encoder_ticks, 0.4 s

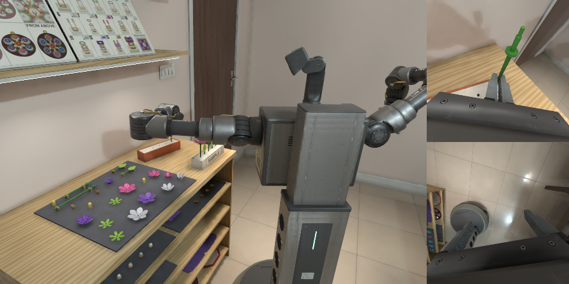R joints -5 128 3 117 -68 31 127, 361 -520 184, 0 0 -100, 0 -100 0, 110. L joints 43 93 -44 117 -42 -32 -62, 525 598 115, 78 24 -58, 29 -96 0, 5. Torso joints 601. Base. Camera -932 370 654, 92 -1 -38, -1 -100 1
1991,3501,2087,3385,1272,2406,3488,110,2536,3103,1542,3375,1572,1682,1347,5,601,0,0,2048

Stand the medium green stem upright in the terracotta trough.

1991,3501,2087,3385,1272,2406,3488,110,2521,3104,1525,3372,1608,1675,1333,0,601,0,0,2048
